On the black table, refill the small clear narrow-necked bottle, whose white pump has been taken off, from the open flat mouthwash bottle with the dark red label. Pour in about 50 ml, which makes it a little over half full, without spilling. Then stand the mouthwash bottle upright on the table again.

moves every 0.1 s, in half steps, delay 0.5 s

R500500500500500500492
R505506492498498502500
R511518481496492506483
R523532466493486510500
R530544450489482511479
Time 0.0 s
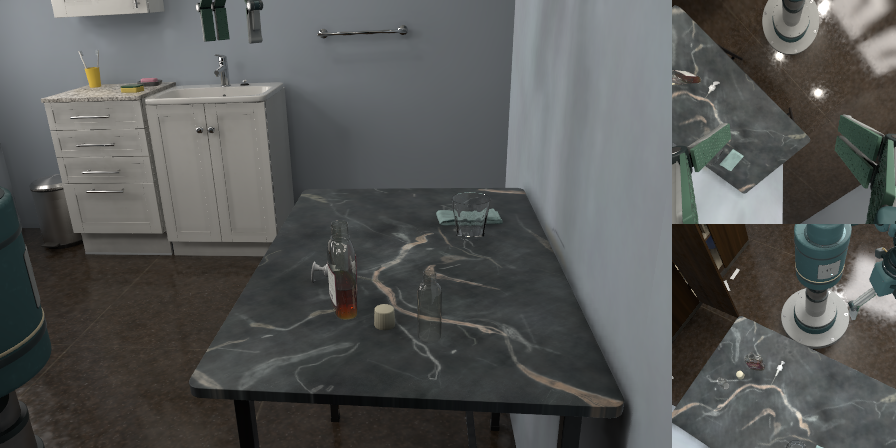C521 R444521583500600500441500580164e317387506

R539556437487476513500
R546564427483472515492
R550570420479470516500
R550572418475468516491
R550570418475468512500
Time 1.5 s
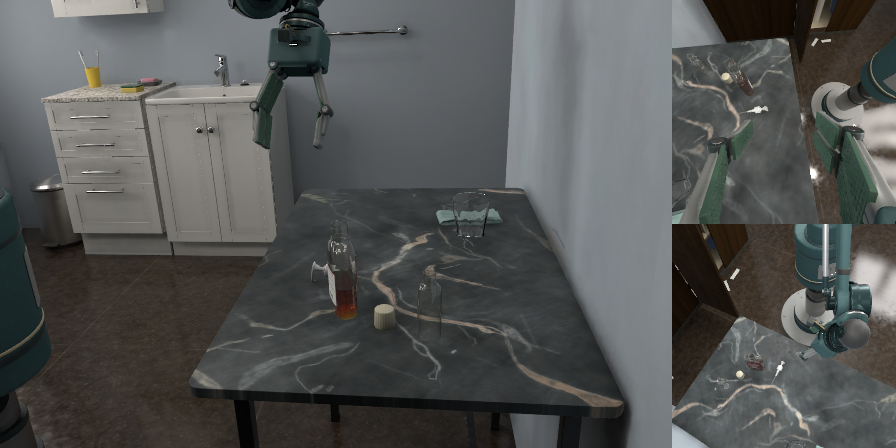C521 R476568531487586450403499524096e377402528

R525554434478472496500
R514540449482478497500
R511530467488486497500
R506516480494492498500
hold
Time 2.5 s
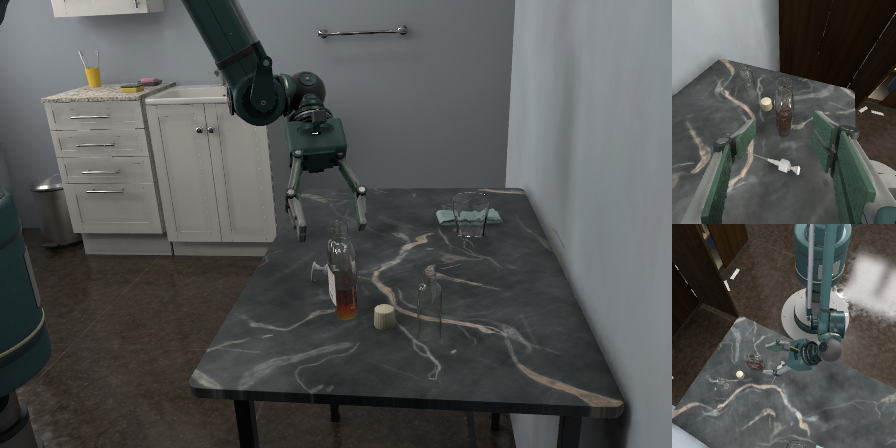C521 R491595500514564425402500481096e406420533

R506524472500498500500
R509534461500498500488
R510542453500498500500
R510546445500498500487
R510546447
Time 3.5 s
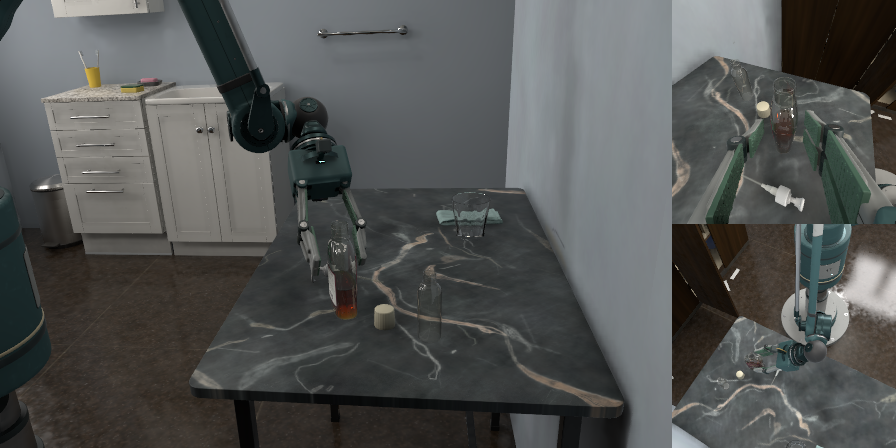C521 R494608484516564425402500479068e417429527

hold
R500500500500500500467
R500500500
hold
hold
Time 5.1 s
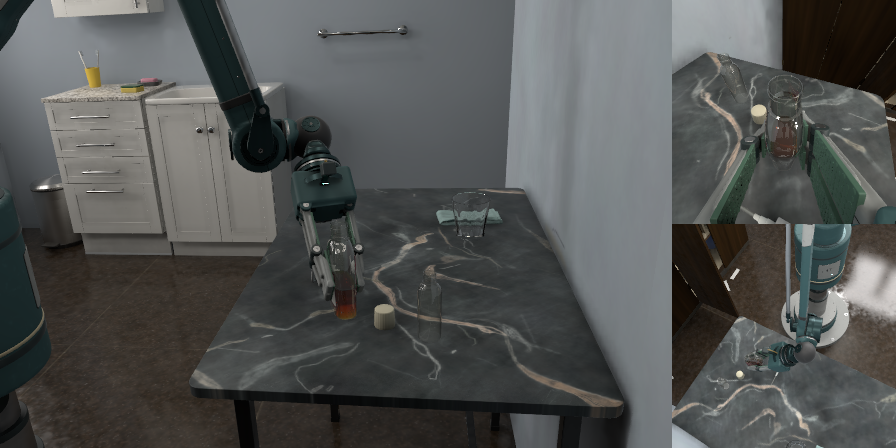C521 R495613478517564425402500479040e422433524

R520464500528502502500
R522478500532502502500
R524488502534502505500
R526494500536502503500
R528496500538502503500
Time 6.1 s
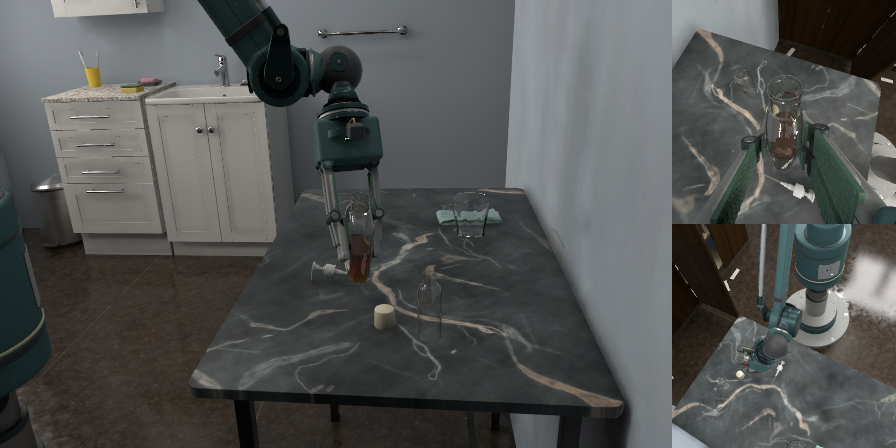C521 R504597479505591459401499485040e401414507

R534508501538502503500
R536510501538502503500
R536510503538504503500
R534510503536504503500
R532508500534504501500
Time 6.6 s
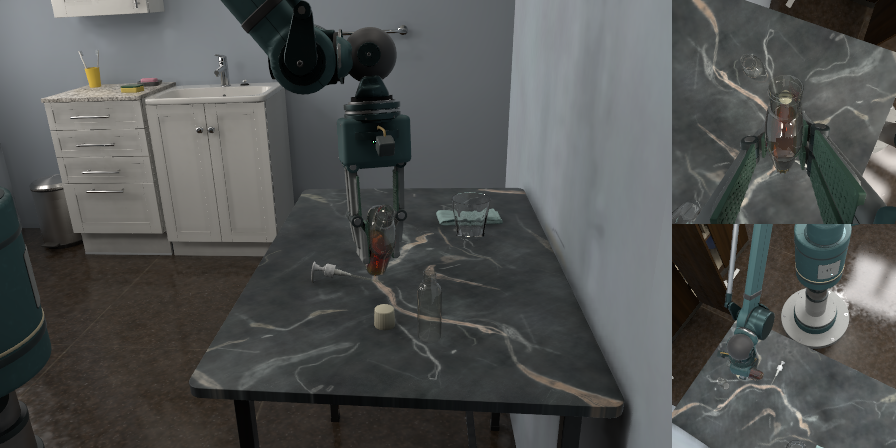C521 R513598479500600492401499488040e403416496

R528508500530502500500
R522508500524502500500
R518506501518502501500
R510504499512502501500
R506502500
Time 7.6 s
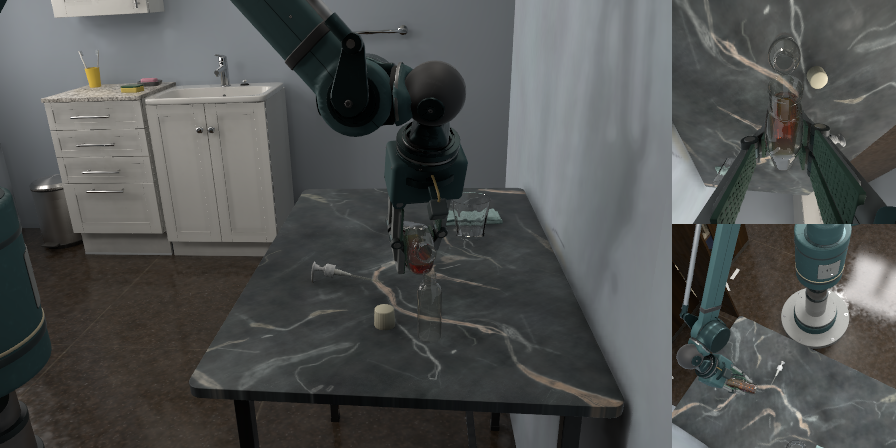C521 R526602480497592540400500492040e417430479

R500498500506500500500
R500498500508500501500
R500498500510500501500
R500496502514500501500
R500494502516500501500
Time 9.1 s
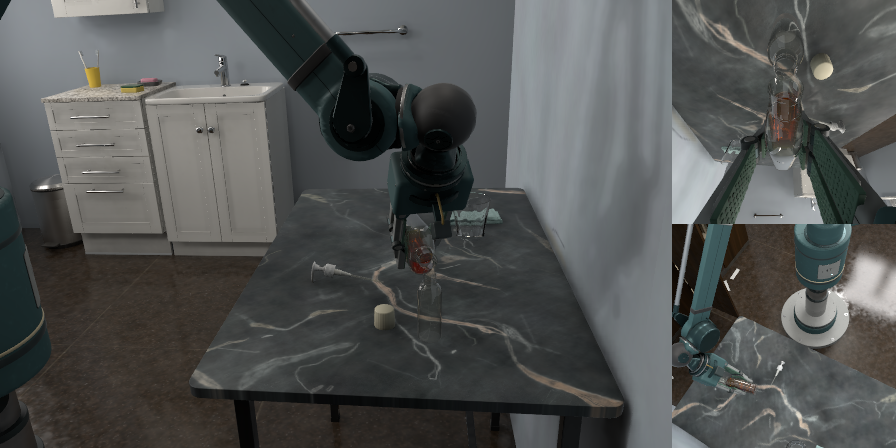C521 R527600480496581558400500492040e420435472

R500496500504500500500
R500496500
R500498500502500500500
R500498500502500500500
hold
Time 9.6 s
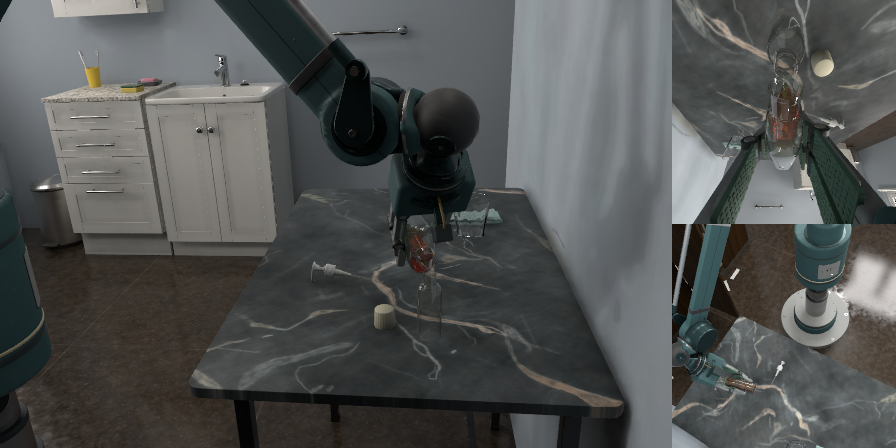C521 R527599480495579561400500492040e421436470

hold
R500498502502500500500
hold
hold
R498498498
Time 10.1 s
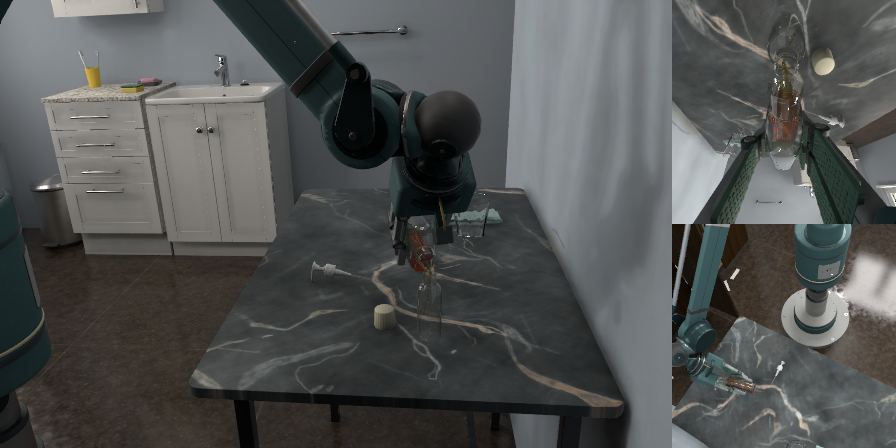C521 R527599480495578562400500492040e421437470

hold
R500498500
hold
R500498500502500500500
hold
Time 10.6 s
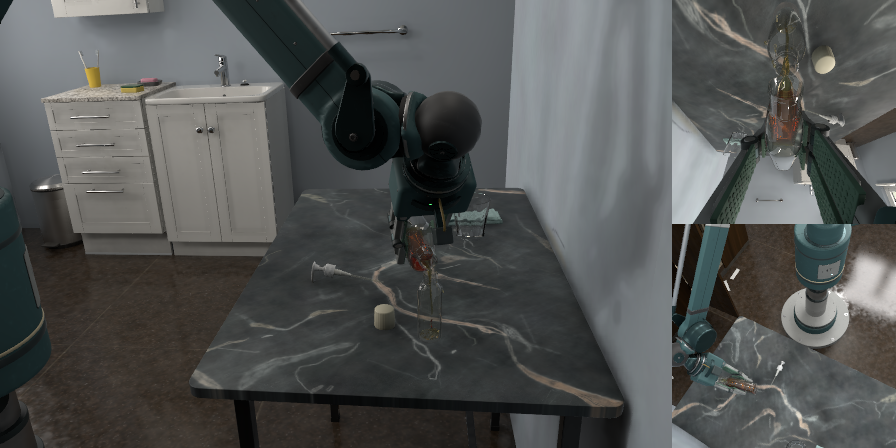C521 R526598481495577563400500492040e421437470

hold
R500498500
R500498500502500500500
R500498500
hold
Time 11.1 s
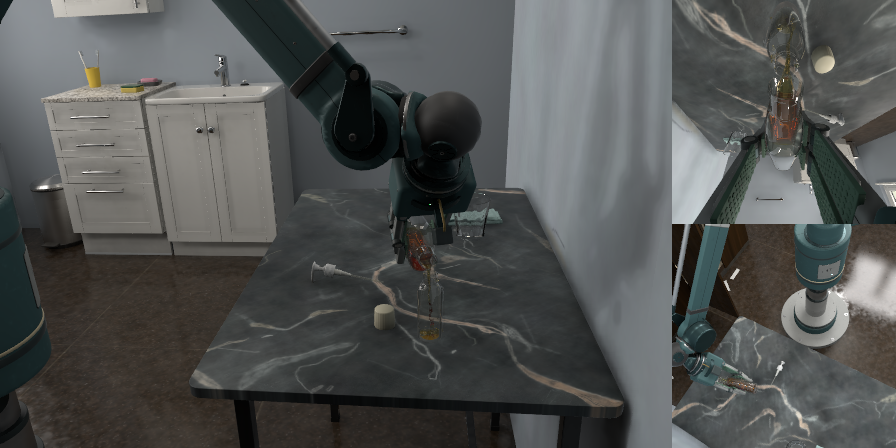C521 R526598481495577564400500492040e421437469

hold
hold
R500498500502500500500
hold
R500498498
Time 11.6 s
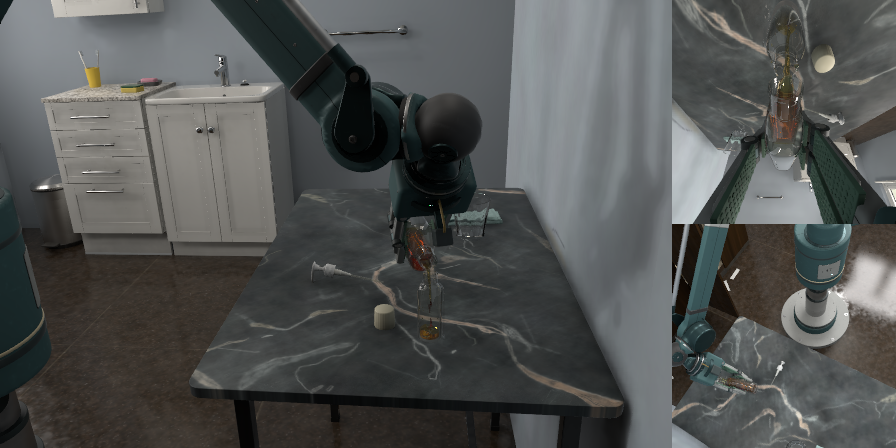C521 R526598481495576565400500492040e421437469

hold
R500498500502500500500
hold
hold
R500498500
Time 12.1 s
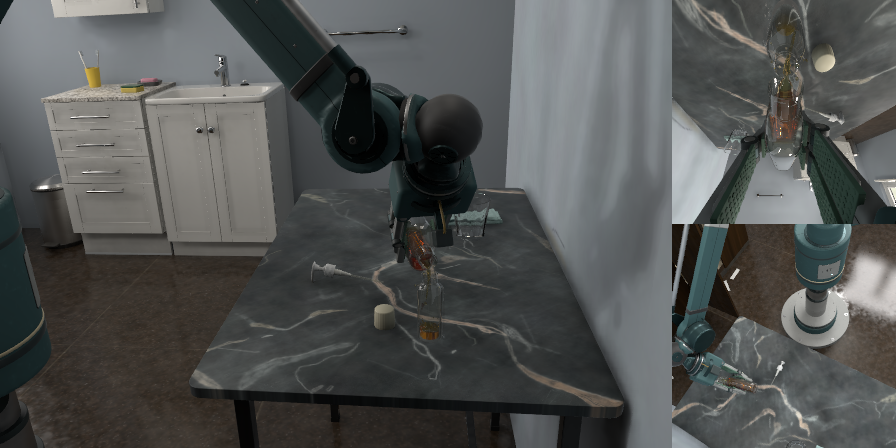C521 R526598481495576565400500492040e421437469

R500498500502500500500
hold
hold
R500498500
hold
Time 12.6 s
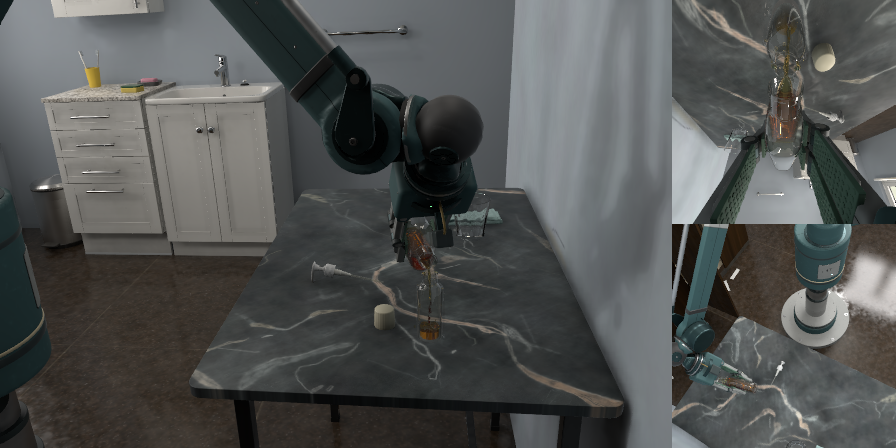C521 R527597481495575566400500492040e421438468

hold
R500498500502500500500
hold
R500498498502500500500
hold
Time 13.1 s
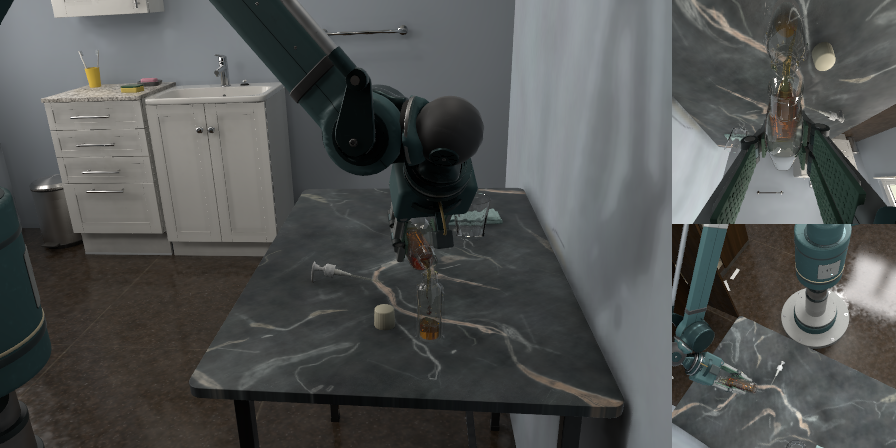C521 R527597481495575566400500492040e422438468

R500498500502500500500
hold
R500498500502500500500
hold
hold
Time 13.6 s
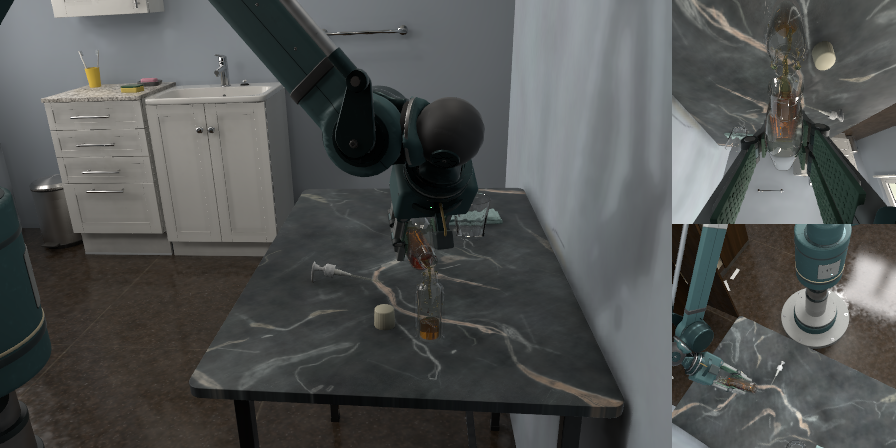C521 R527597480495574568400500492040e422438468

R500498500502500500500
hold
R500498498
hold
R500498500502500500500
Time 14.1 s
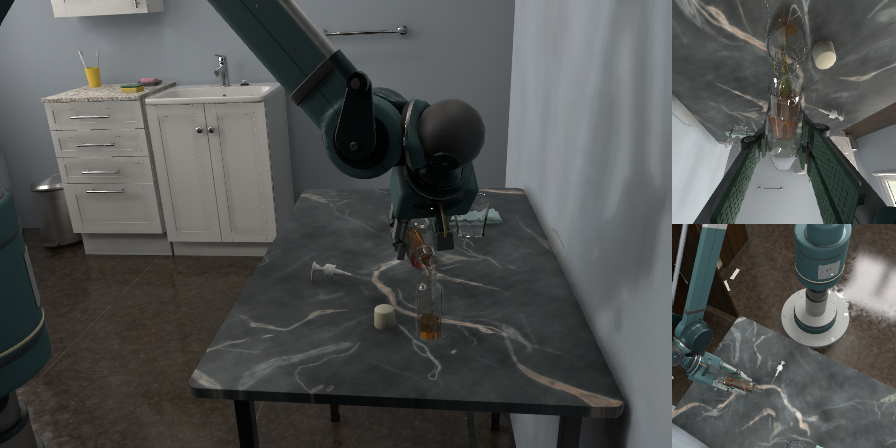C521 R527597481495573568400500492040e422439467

hold
hold
R500498500
R500498498502500500500
hold
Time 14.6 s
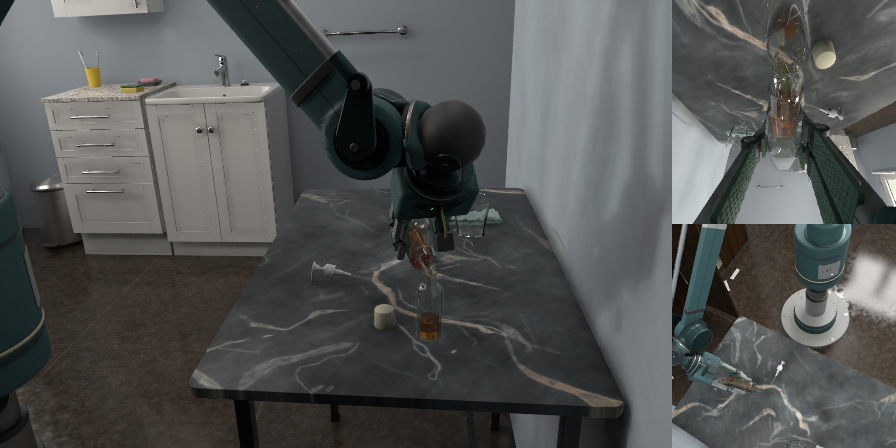C521 R527596480495572569400500492040e422439467

R500498500
hold
R500498500502500500500
R500500500500500500500
R500504498496500500500
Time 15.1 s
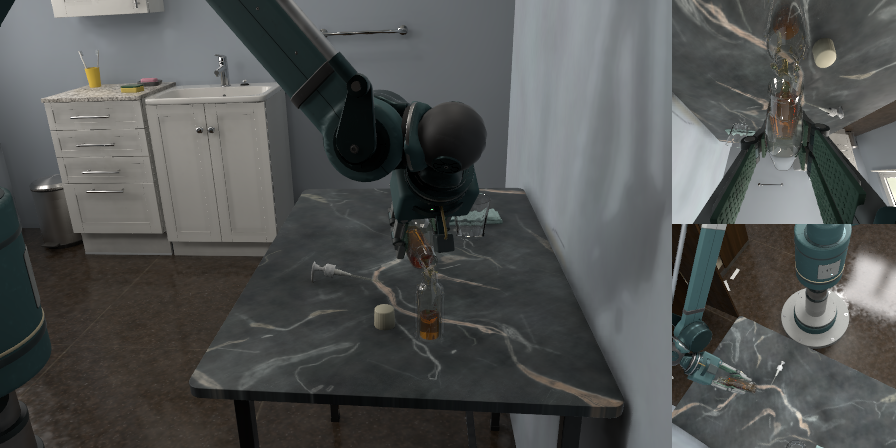C521 R527596480495571570400500492040e422439466

R500506500492500499500
R500510500488500499500
R500512500484500499500
R500514500478500498500
R500514500478500498500
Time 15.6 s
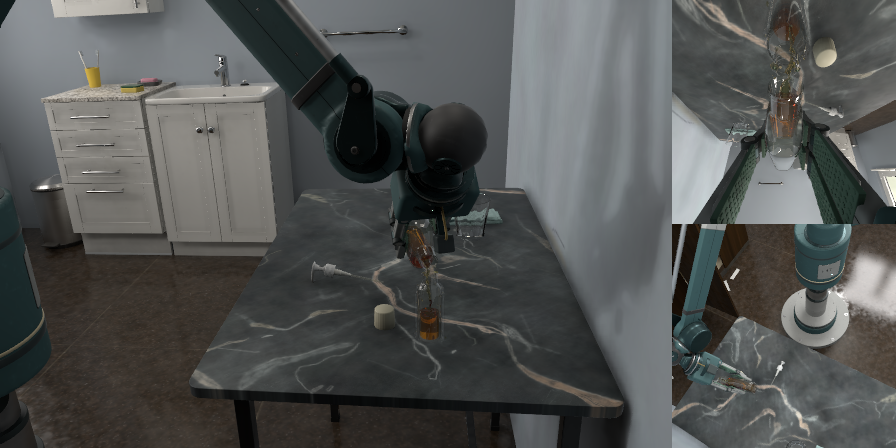C521 R527596480495571570400500492040e422439467

R498510500478500498500
R500508500482500499500
R500504502486500499500
R500502498490500499500
hold
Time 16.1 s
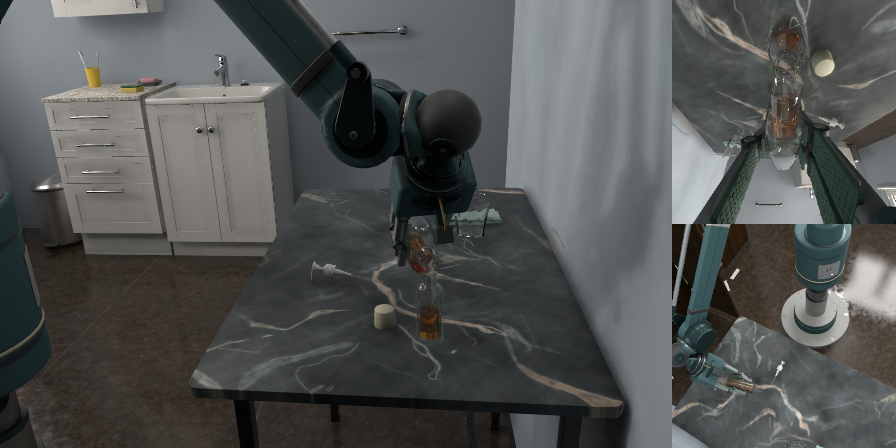C521 R527600480495581558400500492040e420436471

hold
hold
hold
hold
hold
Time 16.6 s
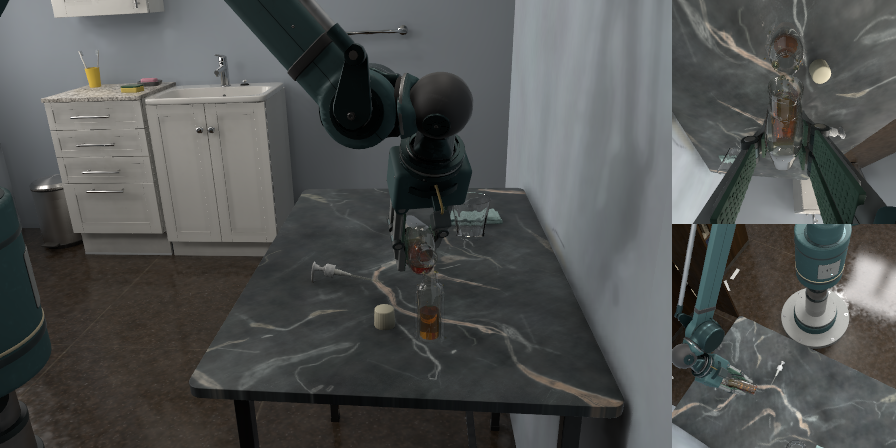C521 R527601480496587548400500492040e419432475

R496498500496500500500
R490496499490500499500
R484494501482498497500
R478494498476498498500
R472492498470498498500
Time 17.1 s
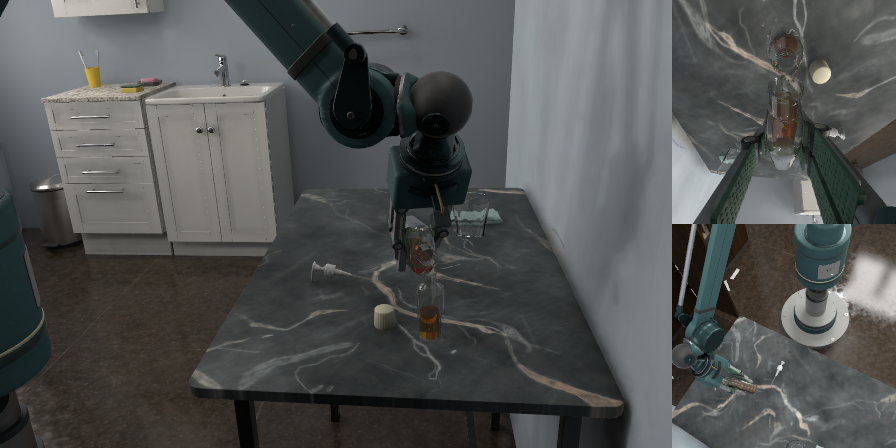C521 R527601480496587549400500492040e419432475

R470492498466496497500
R468490500462496497500
R468490500462496497500
R468490500462496495500
R468492498462498495500
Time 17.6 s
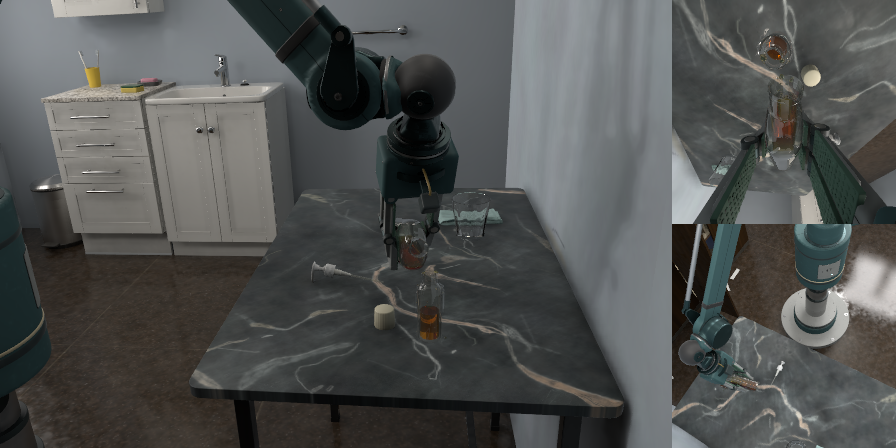C521 R522600480497594533400500491040e412425482

R468494498462498497500
R470494498462498497500
R470494500464496497500
R470496500464496495500
R474500500462498495500
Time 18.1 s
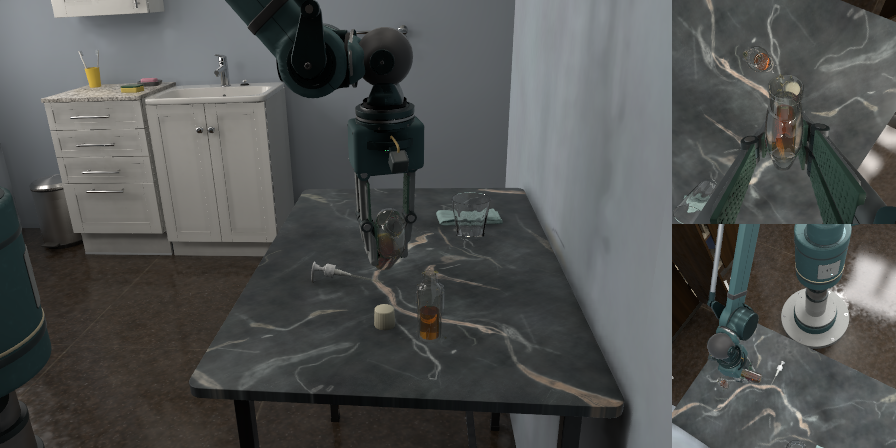C521 R513598479501600499401501488040e403415494

R474500500462498497500
R474502498462498497500
R476504498464498495500
R478510500464498495500
R480518500464498497500
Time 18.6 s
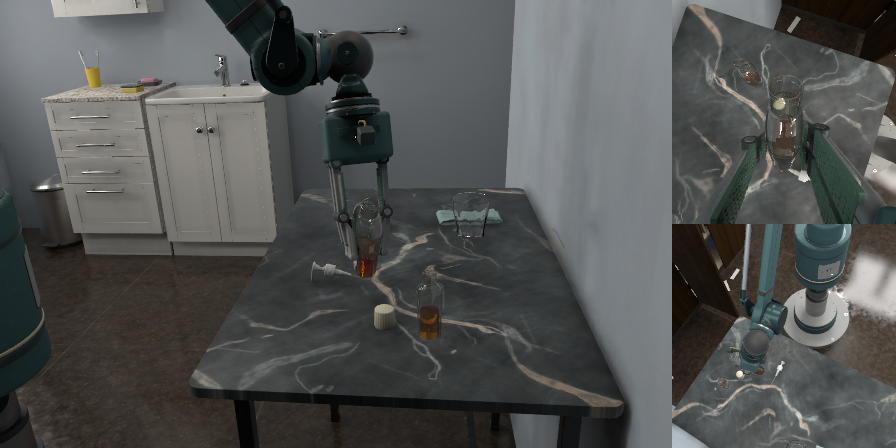C521 R505597479507593465401501484040e399412505

R482530501468498498500
R484540499472498496500
R490544499482500499500
R496542502490502501500
R498534500496502502500
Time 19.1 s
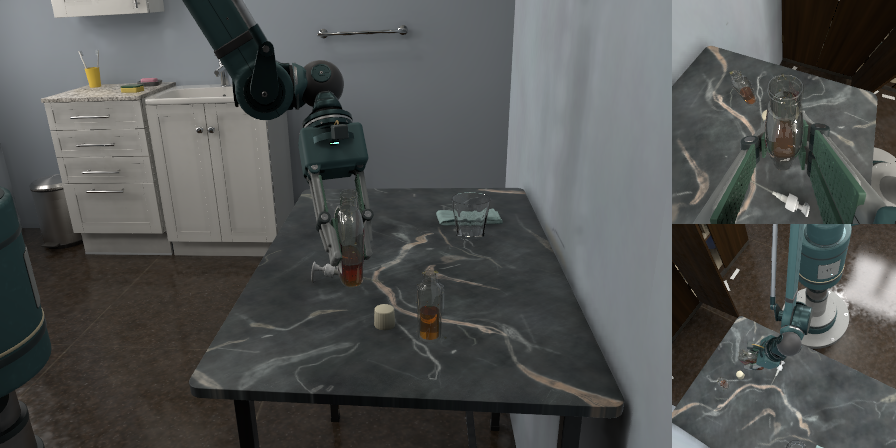C521 R498600478514576436402501480040e406418516

R498524500
R500516500
R500514500
hold
hold
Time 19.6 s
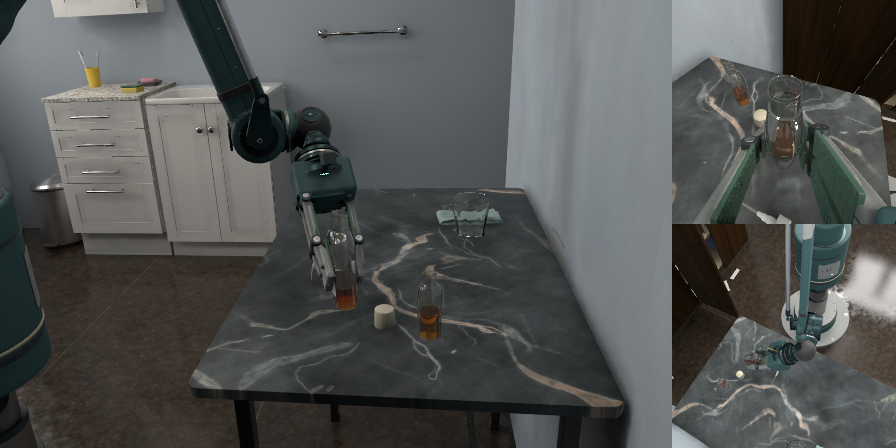C521 R496610478517564425402500479040e420431524

hold
R500500500
hold
hold
hold
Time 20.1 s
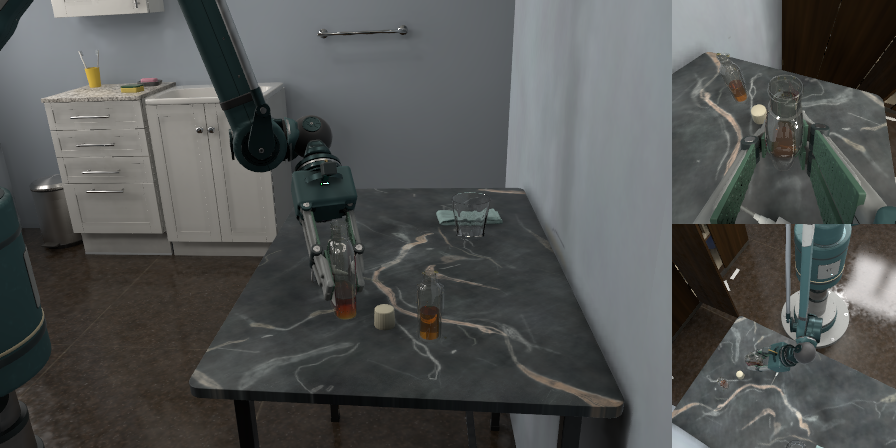C521 R495613478516564425402500479040e422433524

R500500500500500500525
hold
hold
hold
hold
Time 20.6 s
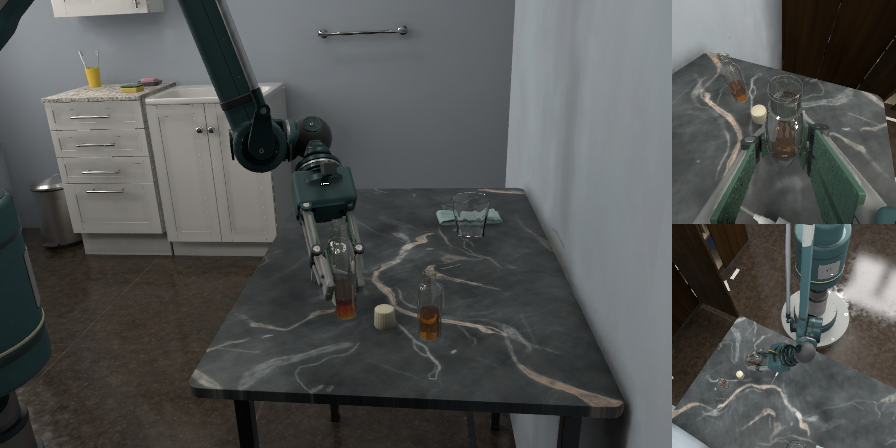C521 R495613478516564425402500479040e422433524

hold
R500500500500500500514
R497492510
R496482524500500500511
R493464538
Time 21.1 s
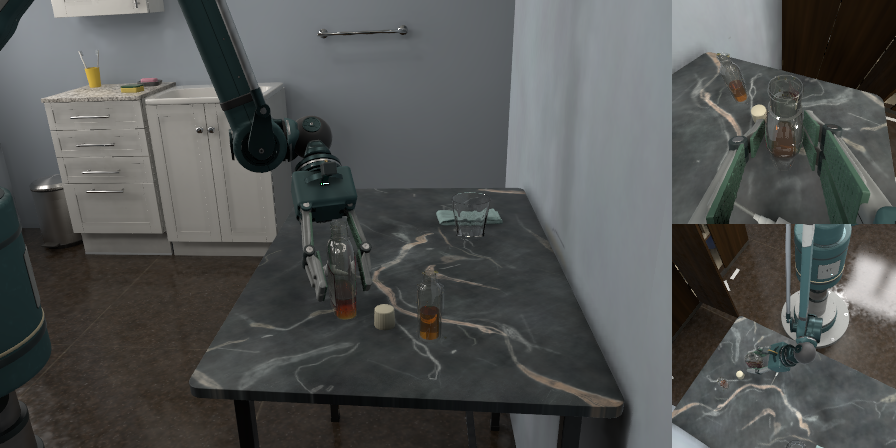C521 R495613478516564425402500479066e422433524

R490450549500500500510
R485434559
R487426561500500500507
R488426555
R491434545
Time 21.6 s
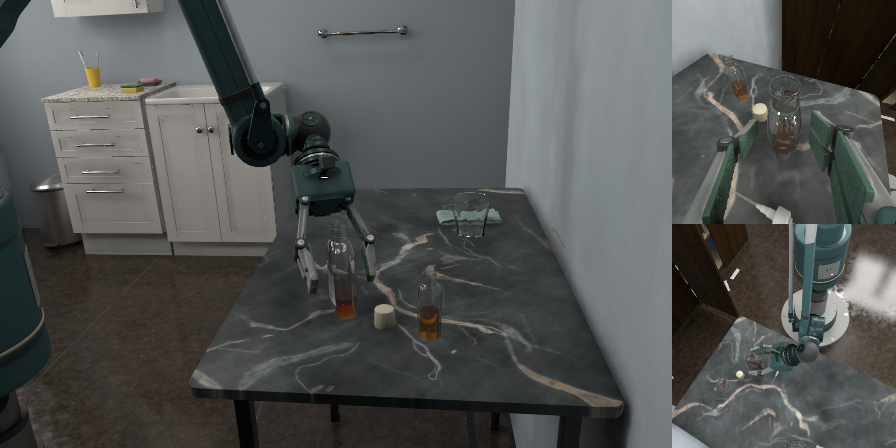C521 R495609483516564425402500479089e418429526

R494450532
R496466520
R499484510
hold
R500500500
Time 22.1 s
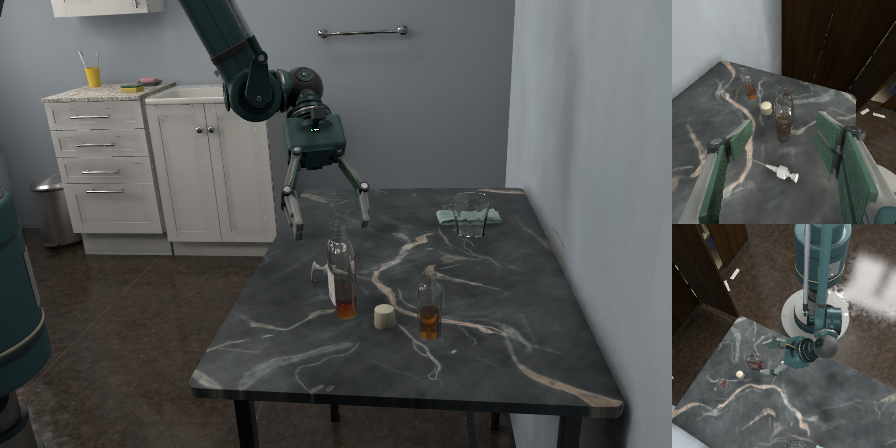C521 R491589499515565426402500479106e400416531

hold
hold
hold
hold
hold
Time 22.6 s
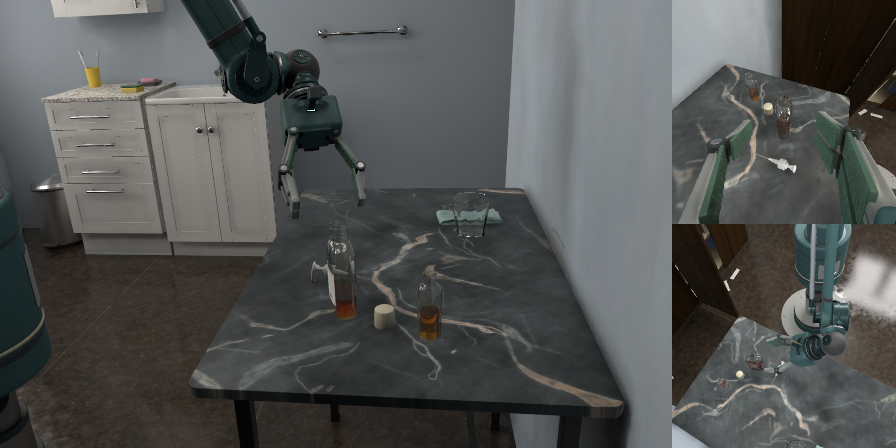C521 R490585502516565425402500479106e396413531

hold
hold
hold
hold
hold
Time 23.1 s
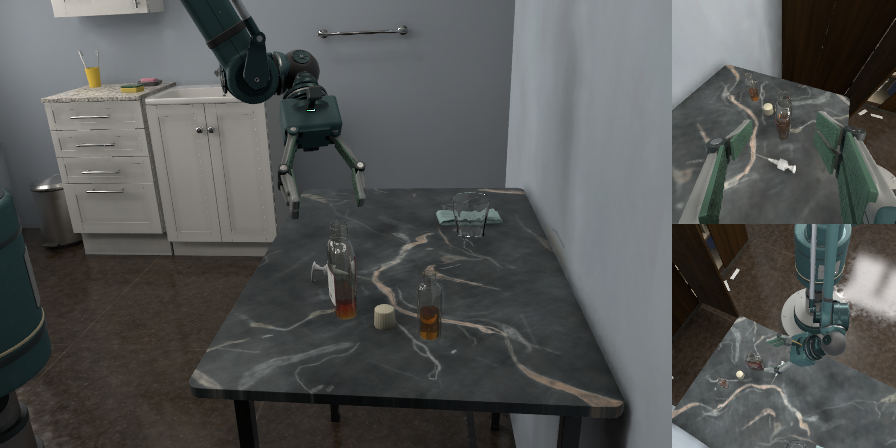C521 R490585502516565425402500479106e396413532

hold
hold
hold
hold
hold
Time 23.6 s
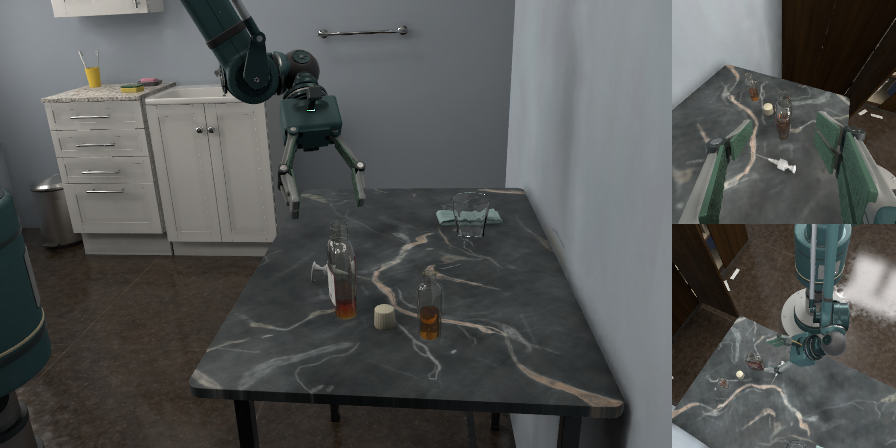C521 R490585502516565425402500479106e396413532

hold
hold
hold
hold
hold
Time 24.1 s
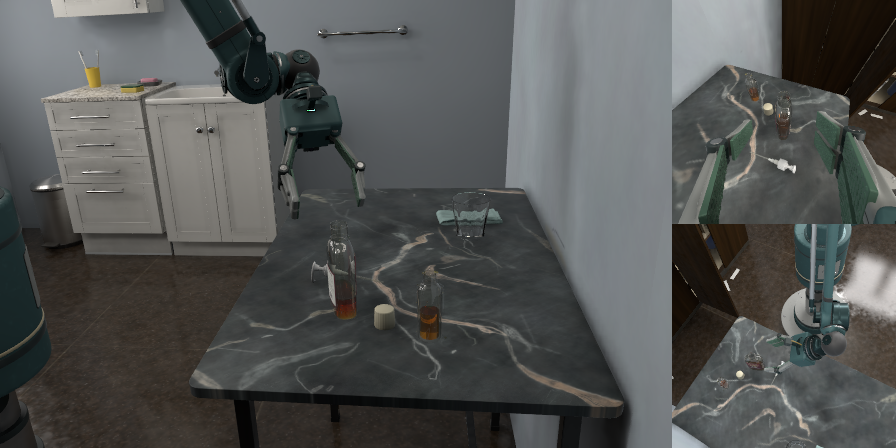C521 R490585502516565425402500479106e396413532

done
